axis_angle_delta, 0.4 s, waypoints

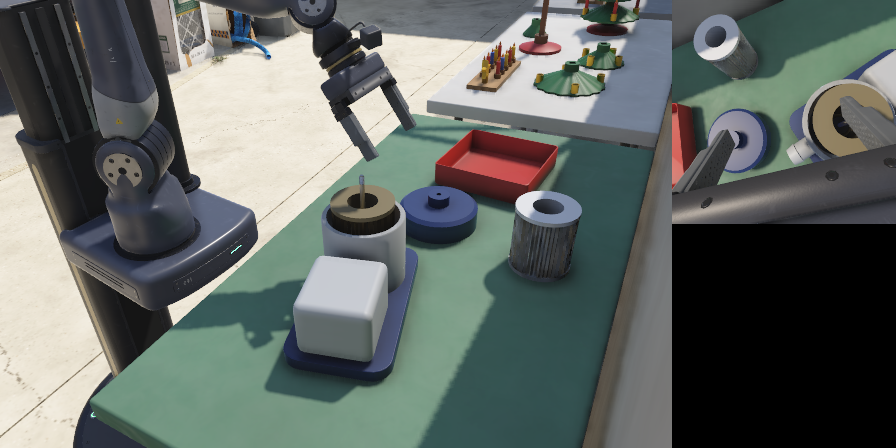R 462 199 237, 57 5 -82, 6 -100 -1, 110. Camera 903 -472 605, -54 64 -55, 79 61 -6

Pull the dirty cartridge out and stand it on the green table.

position: -0.6 -7.5 -2.6; rotation: -0.15 -0.07 -0.99 3.1
